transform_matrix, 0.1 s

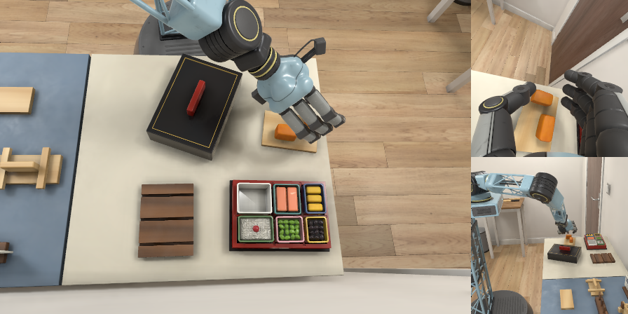R 665 194 84, 31 71 -64, 93 -8 37, 51, tips 0 -38 176, 30 36 178, 0 36 178, -30 36 178. Camera 939 -83 703, -31 12 -94, 16 98 7
matrix: -0.211 0.926 0.313 0.665 0.704 -0.078 0.706 0.194 0.679 0.369 -0.635 0.084; gripper: 0.051; thumb: 0.000 -0.038 0.176; index: 0.030 0.036 0.178; middle: 0.000 0.036 0.178; ring: -0.030 0.036 0.178

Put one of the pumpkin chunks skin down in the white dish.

matrix: -0.211 0.930 0.300 0.664 0.707 -0.067 0.704 0.194 0.675 0.361 -0.644 0.070; thumb: 0.000 -0.037 0.176
